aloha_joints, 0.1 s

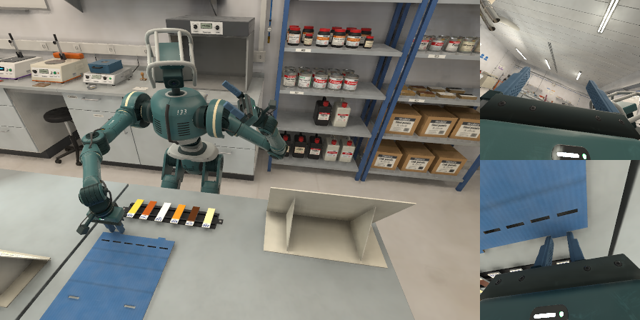R joints 86 1 -91 40 -86 94 36, 571 -41 22, -16 -1 -99, 7 -100 0, 27. L joints -12 60 54 128 -2 30 -43, 308 323 482, 38 -66 65, -93 -28 25, 110. Torso joints 352. Base. Camera 1051 521 751, -81 -16 -57, -21 98 2
[-0.216, 1.040, 0.942, 2.236, -0.038, 0.532, -0.744, 1.00, 1.505, 0.015, -1.587, 0.703, -1.510, 1.638, 0.620, 0.25, 0.352, 0.000, 0.000, 0.000]

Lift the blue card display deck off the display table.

[-0.273, 1.044, 0.912, 2.253, 0.222, 0.386, -0.906, 1.00, 1.506, 0.016, -1.586, 0.705, -1.509, 1.639, 0.621, 0.00, 0.351, 0.000, 0.000, 0.000]
